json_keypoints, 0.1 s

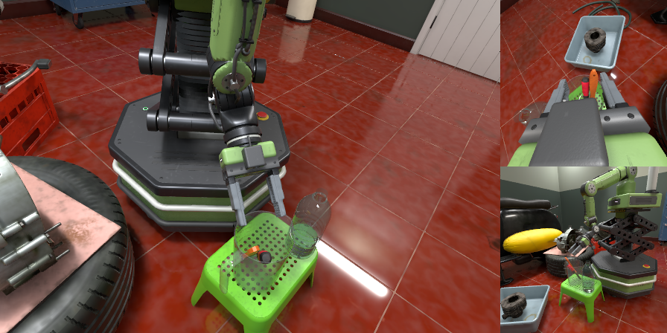R 452 111 387, 77 24 -59, 24 -97 -7, 61. Camera 776 16 798, -73 14 -67, 8 99 12
{"arm": {"points": [359.8, 82.2, 458.3, 442.3, 149.9, 390.1, 462.2, 71.3, 384.5]}}

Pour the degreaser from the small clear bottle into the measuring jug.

{"arm": {"points": [359.0, 87.6, 467.4, 426.5, 166.4, 391.8, 460.7, 81.8, 389.3]}}
